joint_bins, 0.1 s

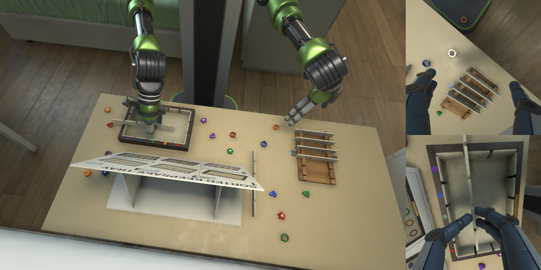R joints -19 -11 98 -16 -57 -155, 411 -133 60, -12 -5 -99, -99 2 12, 3, tips 0 -10 145, 12 10 147, -12 10 146. L joints 19 -13 107 -40 -101 -82, 326 381 111, 0 0 -100, -54 84 0, 126, tips 0 75 145, 12 -74 147, -12 -74 147. Torso joints 761. Base. Camera 797 56 730, -48 -3 -88, -11 99 3

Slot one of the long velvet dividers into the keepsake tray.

126 123 136 127 124 130 31 128 125 128 128 131 128 128 131 128 128 128 128 128 128 128 255 128 128 128 128 128 128 128 128 128 128 128 128 128
